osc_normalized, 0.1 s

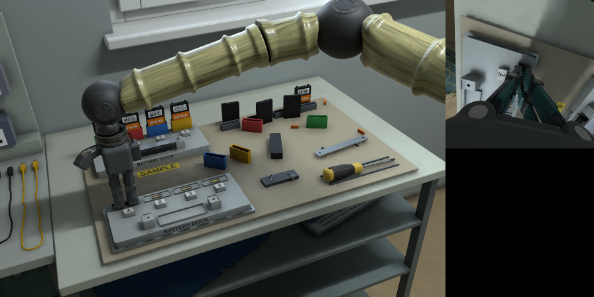R 824 190 58, 0 0 -100, 94 -33 0, 6. Base. Camera 71 503 667, 66 -52 -54, -64 -76 -5

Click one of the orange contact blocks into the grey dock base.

[0.000, 0.000, 0.022, 0.000, 0.000, 0.000, 1.00, 0.000, 0.000, 0.000]
